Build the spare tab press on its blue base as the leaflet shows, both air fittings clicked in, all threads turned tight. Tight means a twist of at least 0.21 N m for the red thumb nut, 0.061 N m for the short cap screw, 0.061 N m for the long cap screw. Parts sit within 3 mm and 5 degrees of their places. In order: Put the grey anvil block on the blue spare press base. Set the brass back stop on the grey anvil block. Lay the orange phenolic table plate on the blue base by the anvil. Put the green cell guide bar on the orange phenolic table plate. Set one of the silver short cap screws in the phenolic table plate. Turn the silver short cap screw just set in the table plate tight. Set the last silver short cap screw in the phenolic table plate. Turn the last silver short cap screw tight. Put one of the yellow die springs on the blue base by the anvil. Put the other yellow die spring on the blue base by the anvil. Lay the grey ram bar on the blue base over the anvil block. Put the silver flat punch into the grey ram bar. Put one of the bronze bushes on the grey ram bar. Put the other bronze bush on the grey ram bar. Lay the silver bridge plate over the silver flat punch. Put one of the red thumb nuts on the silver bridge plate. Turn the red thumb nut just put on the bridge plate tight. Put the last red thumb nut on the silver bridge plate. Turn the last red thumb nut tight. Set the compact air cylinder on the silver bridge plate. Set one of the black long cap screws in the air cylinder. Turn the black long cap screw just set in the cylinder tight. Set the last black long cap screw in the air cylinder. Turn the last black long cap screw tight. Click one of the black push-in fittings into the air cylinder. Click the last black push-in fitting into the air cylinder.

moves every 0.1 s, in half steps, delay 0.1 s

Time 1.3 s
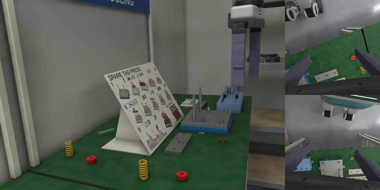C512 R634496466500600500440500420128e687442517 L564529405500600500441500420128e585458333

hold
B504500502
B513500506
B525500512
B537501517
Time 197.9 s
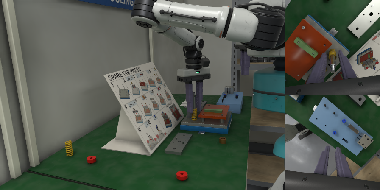C512 R627550562500600501492500600018e701492564 L549572495499600500410500456033e505478440

L500462500
L500480500
L500496500
L500500500
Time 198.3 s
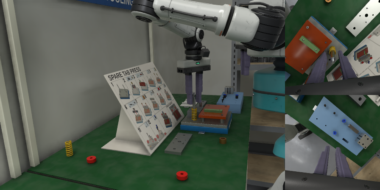C512 R627550562500600501492499600018e701492564 L549565495499600500410500456033e505475438

hold
L500496500500500500506
L500486500
L500468500
L498448500
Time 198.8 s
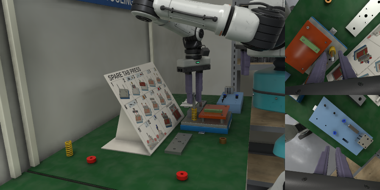C512 R627550562500600501492500600018e701492564 L549564495499600500410500456033e505474438

L489436495e503470475
L470434487e499472458
L447440478e493484438
L422446467e489498423
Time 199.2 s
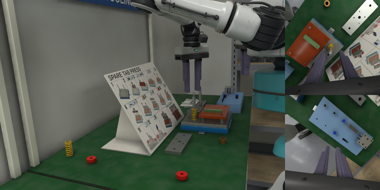C512 R627550562500600500492500600018e701492564 L546551494499600500410500456039e505469432

L407450461e488506417
L402452459e493510422
L402452457e498510430
L400452458e501510439
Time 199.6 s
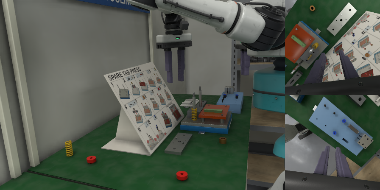C512 R627550562500600501492500600018e701492564 L527539486500600501410501456039e503470414

L398452458e502508449
L398452458
L398454460
L398460458
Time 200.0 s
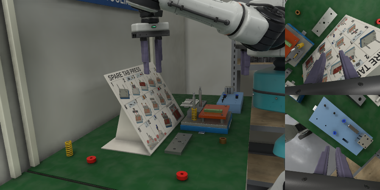C512 R627550562500600501492499600018e701492564 L505528477501600501410501456039e504472402

L396470456
L392482457e501502492
L390494457e502498496
L390498455498500502500
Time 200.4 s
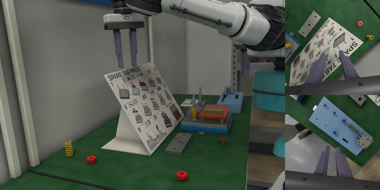C512 R627550562500600501492499600018e701492564 L483521467501600501410501457039e504474397

L392506455
L396518458
L409538465
L426566473
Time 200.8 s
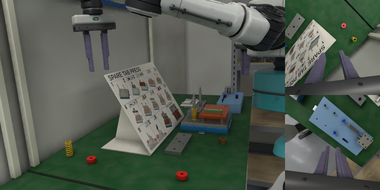C512 R627550562500600501492499600018e701492564 L460523457501600501410502457039e503475399

L439590477
L447604480e491530507
L451608482e491528511
L454608483
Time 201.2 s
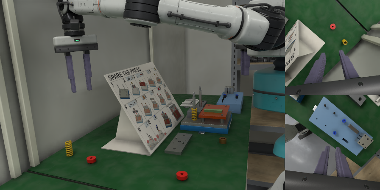C512 R627550562500600501492499600018e701492564 L446540451501600500410501457039e501481401

L455608481
L456604483
L462590486
L473566491
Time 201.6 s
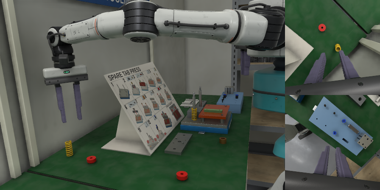C512 R627550562500600501492499600018e701492564 L437563447501600500410501456039e499490407

L483540496
L492516497
hold
hold
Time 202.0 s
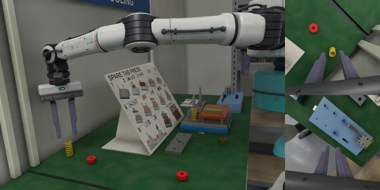C512 R627550562500600501492499600018e701492564 L433573446500600500410500457039e498495411

L500500500
L500506502
L498516504
L499526506
L500536504498498498500
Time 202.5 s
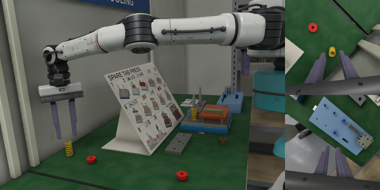C512 R627550562500600501492499600018e701492564 L432575446500600500410500457039e498496411

L500538502
L500532502500500500500
L500520500
L500508500
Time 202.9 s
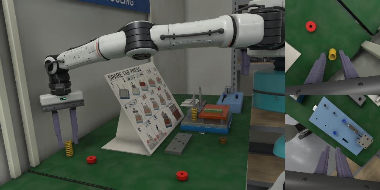C512 R627550562500600501492500600018e701492564 L432582447501600499410500456039e498500415

hold
hold
L500500500500500500461
hold
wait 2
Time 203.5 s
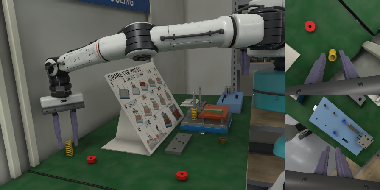C512 R627550562500600501492499600018e701492564 L432583447501600500410500456039e498500415

hold
hold
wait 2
L500496500
L500484502
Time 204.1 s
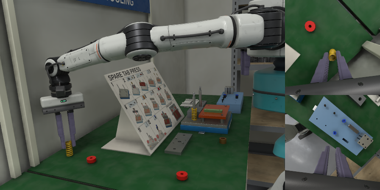C512 R627550562500600501492499600018e701492564 L432583447501600499410500456021e498500415

L507462505e498472482
L519434510e502454469
L532412516
L543400523
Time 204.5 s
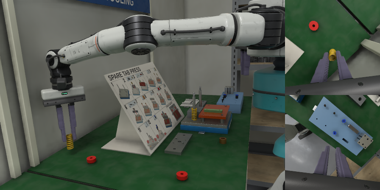C512 R627550562500600501492500600018e701492564 L434575448500600500410500456021e498495411

L548394529
L550392530
L552392530e510456487
L554392532e510454497
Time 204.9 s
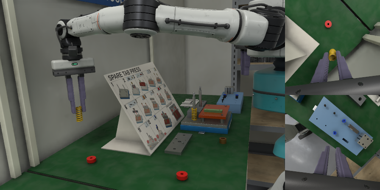C512 R627550562500600500492500600018e701492564 L444552454500600500410500456021e500485404

L552392532e510460503
L552392530e509460511
L554396532e512456515
L559406535
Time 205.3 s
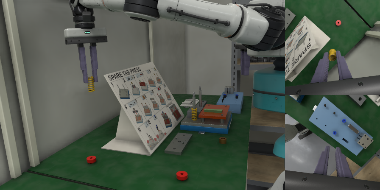C512 R627550562500600501492500600018e701492564 L455529460500600500410500456021e502476403

L568426542
L583456551
L595480555
L602494560e506484515
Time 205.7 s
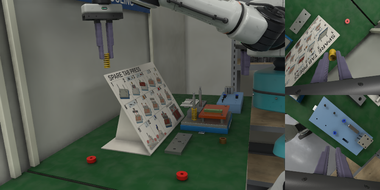C512 R627550562500600501492499600018e701492564 L471513470500600499410500456021e504469407

L604504562e507482521
L604516562e503488528
L602528562e502492534
L602536562e503492540
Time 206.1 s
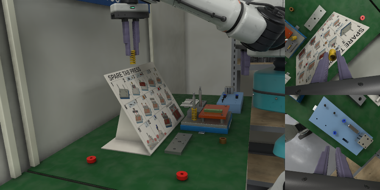C512 R627550562500600501492499600018e701492564 L493513483500600499410499456021e505465412

L602540562502502498500e506492548
L602544562e507494556
L602544560e509494561
L600542561e517492571
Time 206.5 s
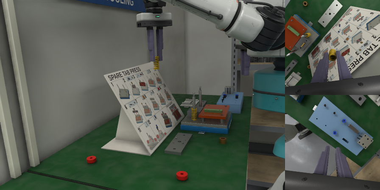C512 R627550562500600501492499600018e701492564 L515521496500600499410499457021e506463423

L600542561
L602542560
L602542562
L600542563e540500584
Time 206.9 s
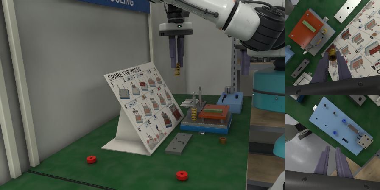C512 R627550562500600501492499600018e701492564 L537530509500600499410499457021e511462439

L593540557e544502579
L578540547e538508566
L556536534
L528528519
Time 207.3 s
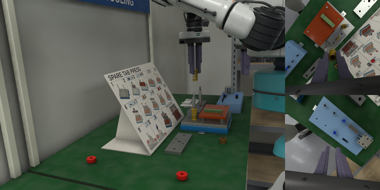C512 R627550562500600501492499600018e701492564 L557539521500600499410499457021e520463457

L511518509
hold
hold
hold
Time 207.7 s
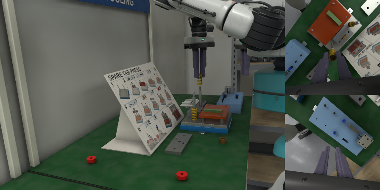C512 R627550562500600501492499600018e701492564 L561544523500600499410500457021e522465461

L500516500
L500534500
L500548500
L500554500
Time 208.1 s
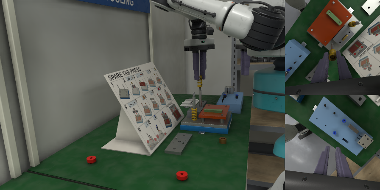C512 R627550562500600501492499600018e701492564 L561547523500600499410500457021e521466461

L500560500e499522512
L500560500
L500560500
L500558500
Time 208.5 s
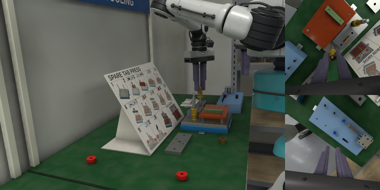C512 R627550562500600501492499600018e701492564 L561560523500600499410500457021e521472464

L500556500
L500552500
L500536500
L500518500
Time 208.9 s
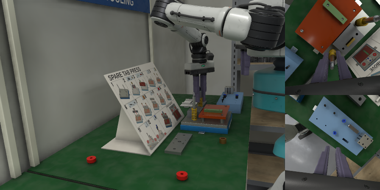C512 R627550562500600501492499600018e701492564 L561573523500600499410500457021e520479466

L500508500
L500502500
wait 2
L500502500500500500512
hold
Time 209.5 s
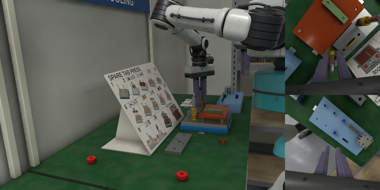C512 R627550562500600501492499600018e701492564 L561575523500600500410500457021e520480467

hold
hold
hold
hold
L500488500e504486500
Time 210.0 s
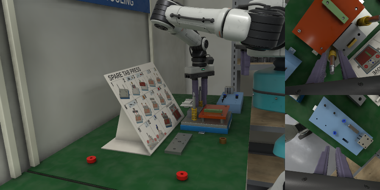C512 R627550562500600500492500600018e701492564 L561575523500600500410500457033e520480467

L500470500
L500458500
L500454500
L500464500
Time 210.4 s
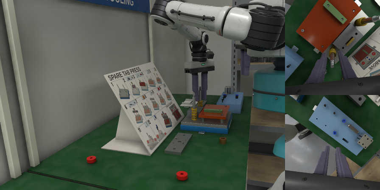C512 R627550562500600501492499600018e701492564 L561568523500600500410500457033e521476466

hold
hold
hold
hold
R486508502500494500530 L500488500
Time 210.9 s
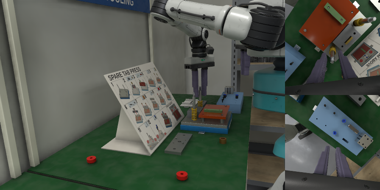C512 R627550562500600501492500600018e701492564 L561565524500600500410500457033e520474465

R470518504500484500500 L500474500
R446530504500470500500 L498454500
R426540507500458500500 L498440496e502466484
R414548508500452500500 L486440484
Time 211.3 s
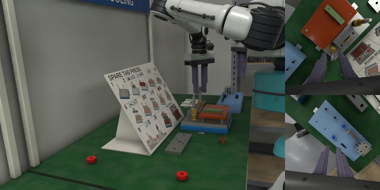C512 R620554563500600500480500598030e695492567 L561559523500600500410500457033e520472463

R410550507500450500500 L472452465
R406550507500450500500 L451472441
R406550507500450502500 L434490423
R408552507500448502500 L427498412e450498401
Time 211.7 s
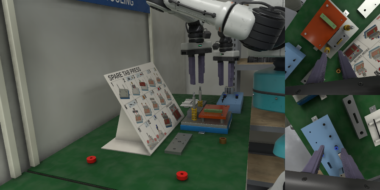C512 R601565565501600500446501584048e675495572 L555549516500600500410500457033e516467453

R408550509500448502500 L425500408e457500394
R410548509500452502500 L425500410e463508390
R418546508500456502500 L423502409498500502500e471518389
R438534507502466502500 L425502408e478524386
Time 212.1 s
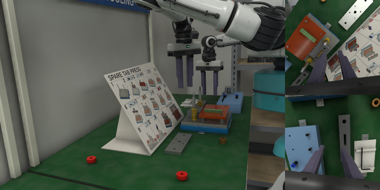C512 R581576566501600499418501558048e655500571 L539549496501600500410501457033e506467430

R460520505502478502500 L425502408e486530385
R480508502500490504500 L425502408e494538386
R494504501500496502500 L423504411e505540389
L425504414e512544398
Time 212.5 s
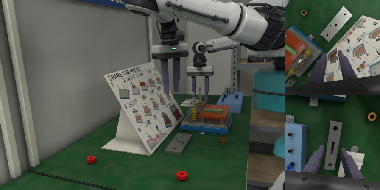C512 R571581567501600500409501542048e646503569 L522549476500600501410500457033e502474404

L432502420e518542411
L448502438
L467502462
L482500482
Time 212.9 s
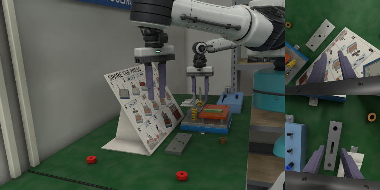C512 R571581567500600500409500541048e646503569 L509550459501600501410501457033e506484384

hold
hold
hold
R500510502
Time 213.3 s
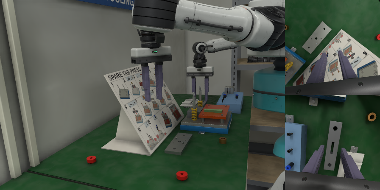C512 R571581567500600500409500541048e646503569 L506550457500600500410500457033e507485382

R502524502
R502534500
R500538500500500502500
R500532502
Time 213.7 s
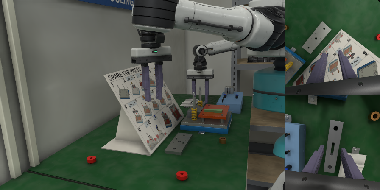C512 R572585567501600500409501541048e645505569 L506550457500600500410500457033e507485382

R500522502
R500510500
hold
hold
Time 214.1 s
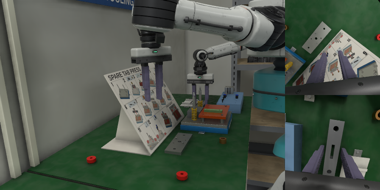C512 R572590567500600500409500541048e646508568 L506550457500600500410500457033e507485382

R500500500
R500500500500500500460
R500500500500500500460
R500500500500500500460
hold
R500500500500500500460
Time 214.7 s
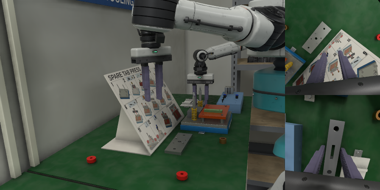C512 R572591567500600500409500541035e646508568 L506550457500600500410500457033e507485382

R500500500500500500490
R500498500500500500490
R498488498500500500490
R497470494
R492436485
R491410475
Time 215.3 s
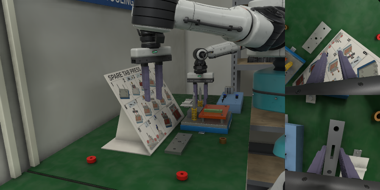C512 R572587566500600500409500541035e646507569 L506550457500600500410500457033e507485382

R487390461e490444501
R484384452e481442496
R484384448e477446493
R483392446e479450490
